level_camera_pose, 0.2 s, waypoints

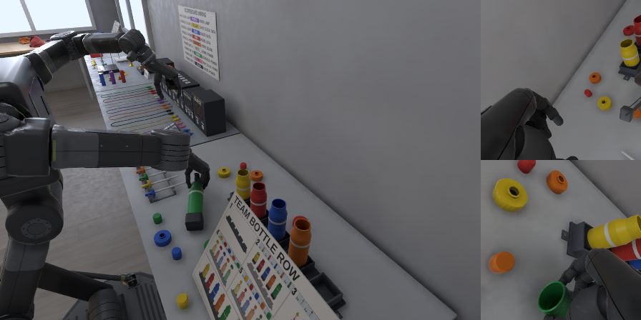R -175 667 823, -15 96 -23, 98 17 7, 24, tips 15 19 124, 16 71 125, 7 44 69, -9 41 61, -21 39 55. L -280 381 1031, 0 100 0, -100 0 -6, 29, tips 15 -16 125, 15 -77 125, 7 -44 74, -10 -40 66, -21 -39 60. Base. Camera 732, -1 56 83, 100 1 0
R456667456485596477598517507024t500500500i500500500m500500500r500500500l500500500 L430595508500600500400500494029t500500500i500500500m500500500r500500500l500500500 B500500500

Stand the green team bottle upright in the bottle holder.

R456654450488598482598514511009t501514498i502487497m500500497r499500497l500500498
